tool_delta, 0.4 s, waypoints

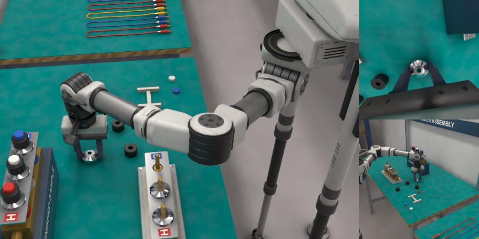R -242 940 897, 0 100 0, -100 0 -4, 46. Base. Camera 959, 0 67 74, 100 0 0

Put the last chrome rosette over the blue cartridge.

R553415394500500501490 B500500500
